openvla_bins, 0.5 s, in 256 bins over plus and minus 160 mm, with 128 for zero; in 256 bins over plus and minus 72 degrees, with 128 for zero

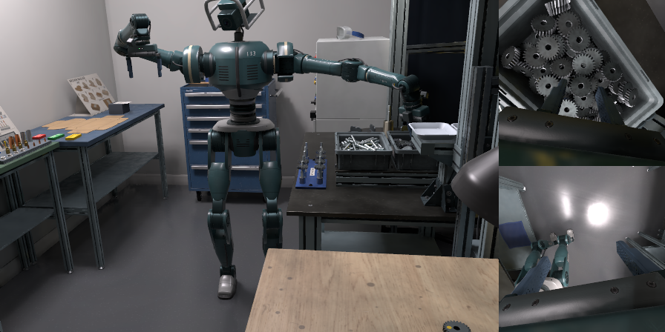R -430 -379 1851, 4 95 30, -100 2 7, 110. L 655 -119 1734, 31 87 38, 44 22 -87, 49. Base. Camera 1410, -4 -95 -30

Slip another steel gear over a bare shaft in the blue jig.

128 128 128 128 128 128 255 132 146 134 127 125 128 114 128 128 128
